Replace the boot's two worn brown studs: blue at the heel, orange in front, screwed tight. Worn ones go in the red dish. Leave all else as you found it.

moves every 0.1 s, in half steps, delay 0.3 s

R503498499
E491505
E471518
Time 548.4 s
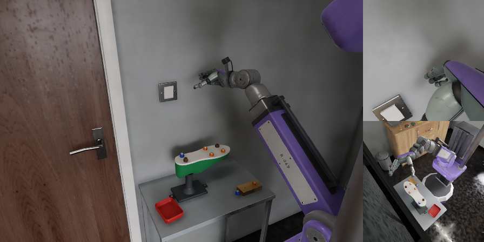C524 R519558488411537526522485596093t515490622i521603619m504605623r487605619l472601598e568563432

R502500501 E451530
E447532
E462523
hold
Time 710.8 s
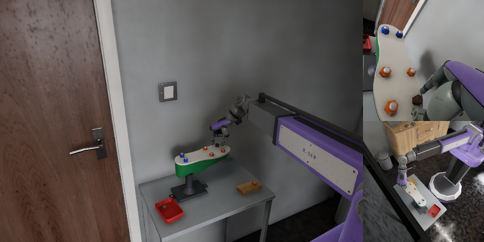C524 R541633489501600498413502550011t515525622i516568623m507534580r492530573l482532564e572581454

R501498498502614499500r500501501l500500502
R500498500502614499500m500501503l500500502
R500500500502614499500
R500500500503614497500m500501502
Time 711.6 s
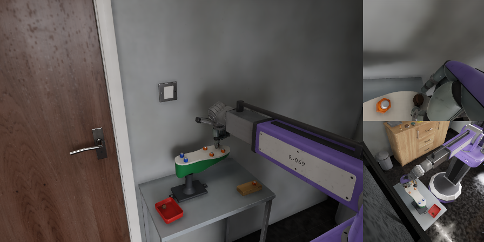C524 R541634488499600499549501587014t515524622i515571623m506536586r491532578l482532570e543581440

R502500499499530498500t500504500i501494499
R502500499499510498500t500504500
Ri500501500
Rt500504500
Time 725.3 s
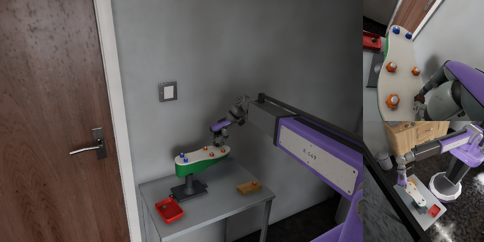C524 R541634489501600501400501499000t515535622i516563622m507532572r492528566l483531557e573582467

R501492498498460499500
R501492498498488499500
hold
R502498499498500499500
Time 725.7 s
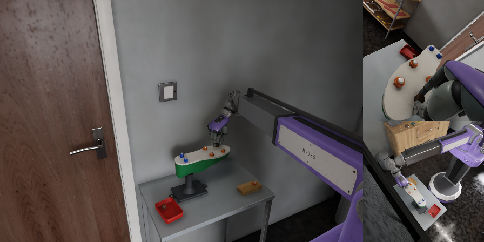C524 R541634489500600501416500446000t516535622i516563622m507533570r492529565l483531557e568582482

R502498499
hold
R501490496
R497466489502500501500
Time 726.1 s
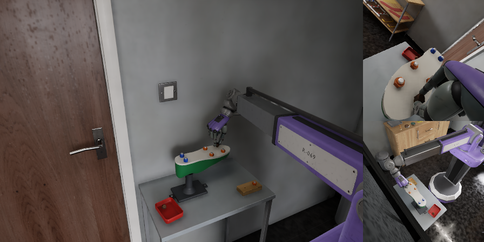C524 R541633489500600500416500446000t515535622i516563622m507533570r492529565l483531557e568581482

R487448472505498503500
R470458440510494509500
R455482412515492514500
R447494397518492517500
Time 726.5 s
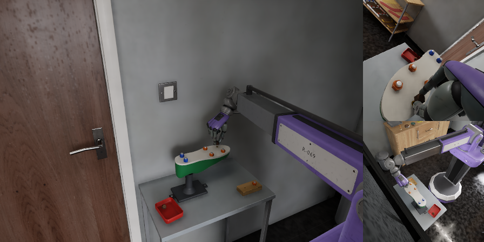C524 R540628487499600502416500445000t515535622i516563622m507533570r492529565l483531557e567577480

R445496394518492517500
R447498397517492515500
R445502396519492515500
R443512402518492517500
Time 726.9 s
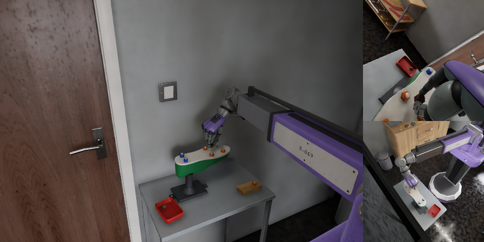C524 R529626469489599513419499441000t515535622i516563622m507533570r492529565l483531557e562575457

R439524409518492517500
R436544423516492517500
R434560435516492517500
R434574452515492514500
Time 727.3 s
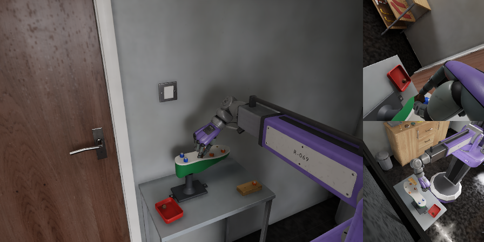C524 R516628450478594525423499436000t515535622i516563622m507533570r492529565l483531557e556578434

R436582460515492514500
R435588466515492514500
R438588469515494514500
R437586471515494514500
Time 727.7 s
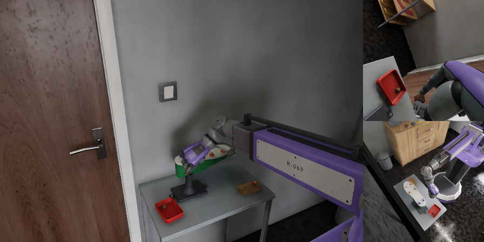C524 R502642439468588534427499432000t515535622i516563622m507533570r492529565l483531557e548592422

R443580472513494512500
R454564478510494509500
R471542484507496506500
R486522492
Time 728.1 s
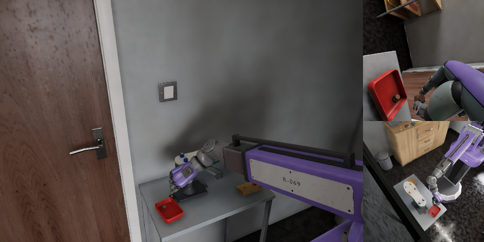C524 R489659433459581541430500429000t515535622i516563622m507533570r492529565l483531557e540608415

hold
hold
hold
hold
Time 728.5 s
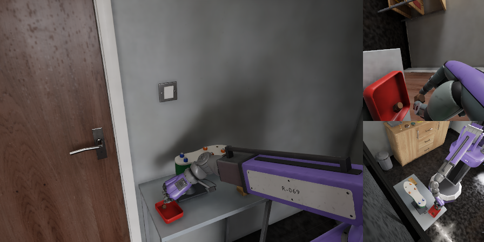C524 R484665431456579543431501428000t515535622i516563622m507533570r492529565l483531557e537614413

hold
R501498502
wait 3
R502516501
R502536501
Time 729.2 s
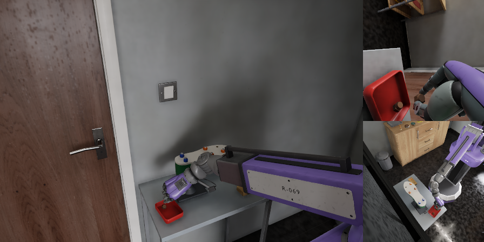C524 R484665432456579542431500428000t515535622i516563622m507533570r492529565l483531557e537614413

R502552501
R502556499
R502550499
R502540499t501511496i501490498r500500498
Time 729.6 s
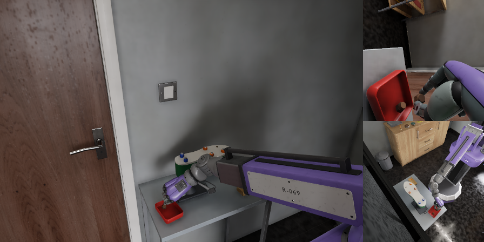C524 R484670432456579542431500428000t515535622i516563622m507533570r492529565l483531557e537619414

R502522499t500504499i500496500r500500499
R502506501500498500500t500499500i500501500r500500501
R502498501r500500501
R502498501500502500500t500500499i500501500
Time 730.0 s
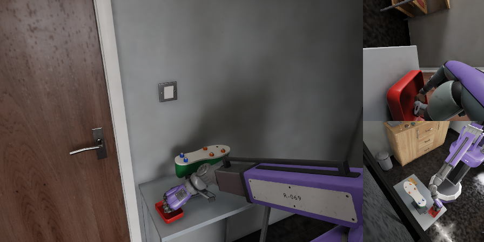C524 R484679432456579542431500428000t515535622i516563622m507533570r492529565l483531557e537627414

R502498499500502500500t500499500i500501500r500500499
Rt500497500i500503500
R502498501500498500500t500492500i499507500m500500504r500500503l500500502
R502498501m500501506r499501506l499500505
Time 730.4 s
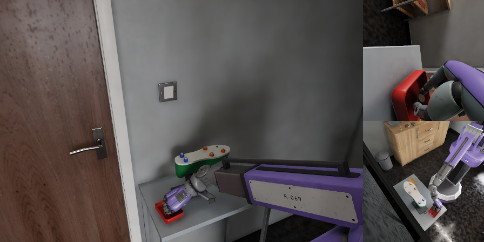C524 R485680432456579543431500428001t515533622i516565623m507533570r492529566l483531557e537627414

Rt500495500i500503500m500502511l499501510
Rm500501505r499502508l500501510
Rm499500507r500501503l500500505
R506484502t500499500m499501506r500501503l500501504
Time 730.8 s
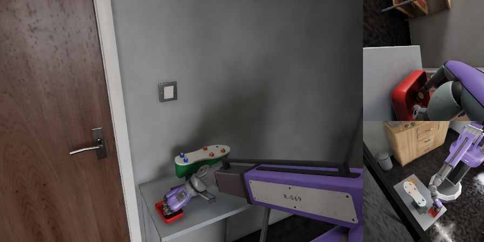C524 R485680432456579542432500427011t515526622i515571623m507533575r492529570l482531560e537627414

R512458503r500501502
R534448513495504497500
R568464526489508493500m500501502r500500501l500501502
R595482540484510490500m500501502
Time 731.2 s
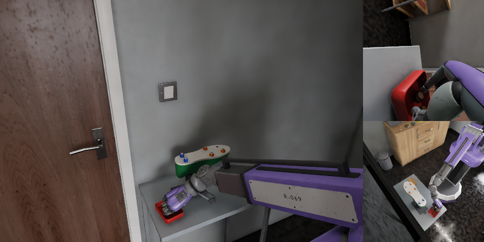C524 R485678432456579542431500427013t515525622i515570623m506534584r492531576l482531568e538624415

R607492543482512489500
R609494543483512487500
R607494543483514487500
R608494545483514485500
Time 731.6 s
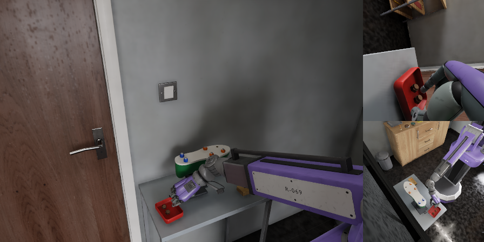C524 R499672437462584538428498431014t515524622i515571623m506536587r492531578l482532570e550618421

R608494545483512485500
R608496545483512485500
R608496545483512487500
R608496545483514487500
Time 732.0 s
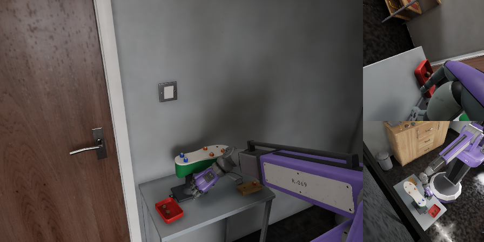C524 R521671445472591530422497438014t515524622i515571623m506536587r492531578l482532570e565615429

R608496545483512485500
R608496545483512485500
R608494545483512485500
R608494545483514485500
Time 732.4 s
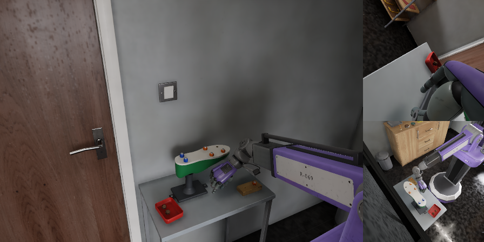C524 R543670454482596521416496446014t515524622i515571623m506536587r492531578l482532570e580613439

R608496545483512485500
R603498542483512487500
R595496540485510488500
R574496532488508491500
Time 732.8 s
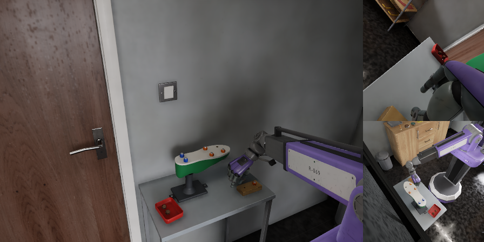C524 R565669462492599511412498453014t515524622i515571623m506536587r492531578l482532570e595612450

R548498521493506494500
R527500509497504495500
hold
hold
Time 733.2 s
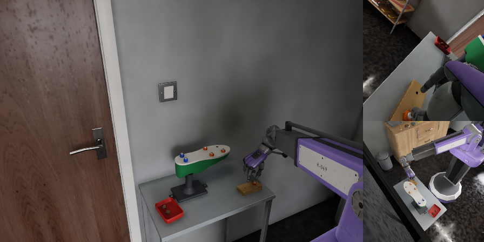C524 R583669468498600501409499459014t515524622i515571623m506536587r492531578l482532570e607612459

hold
R500498500
hold
R499506502t500503500i500498500
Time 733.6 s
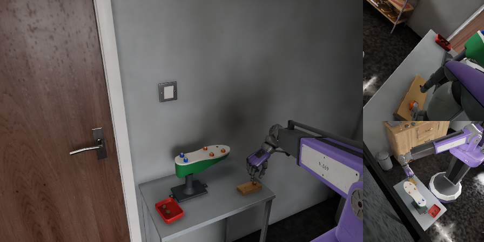C524 R585669469500600500408500460014t515524622i515571623m506536587r492531578l482532570e608612459

R498522506t500504500i500497500m500500499
R500534508500498500500t500501500i499500500m500501500
R499536510t500501500i500499500
R500526508t500505499i500494499m500500499r500500498l501500499
R499512502500498500500t500500501i500498500m500499500r499500500l501500501
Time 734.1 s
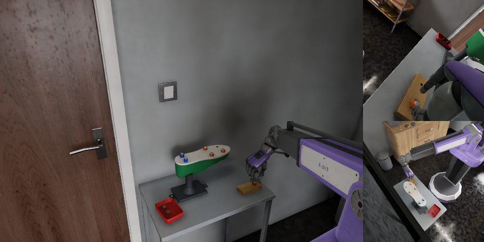C524 R585673470500600500408500460010t515527622i515569623m506536586r492531578l482532570e607615461

Rt500502501i500496500
R501498498500500500500t500503501m500500501r500500501
Rt500505500i501496500
Rt500505498i500496499m500500499r500500499
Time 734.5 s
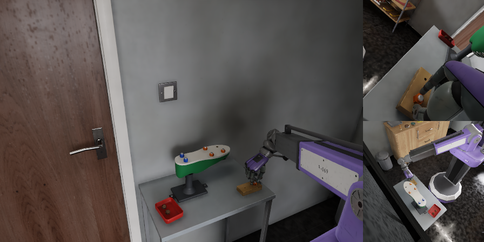C524 R585676471500600500409500459008t515528622i515566623m506536586r491531578l482532570e607618462

Rt500509497i501491498m500499497r500499496l501500497
Rt501513496i502488497m500498496l502499496
Rt501512496m500498496r500499496
R500500500m500498496r500499496l502499496
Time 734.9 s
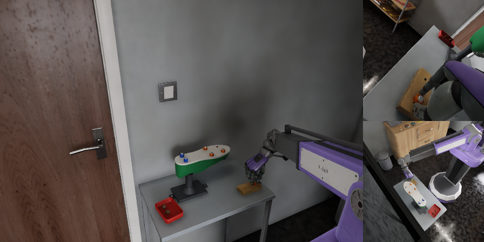C524 R585676471500600500409500459001t515533622i516562622m506536586r491531578l482532570e607618462

Rm501498496r500499496l501499496
R501502498i501488497m501499496r500499496l501499496
Rm500499496r500499496l501499496
Rm500499496r500499496l501500497
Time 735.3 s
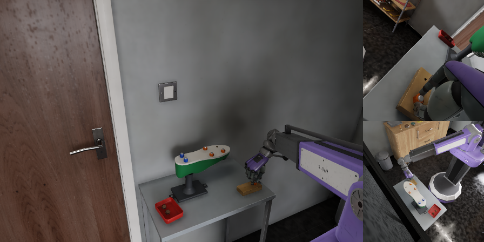C524 R585677471500600500409500459000t515534621i516562622m506533581r491530573l483531564e607618462

Rm500499496r500499496l501500497
Rt503510496m500499496r500499496
R500498500
R500496500m500500497r500500496l500501499
R500492500
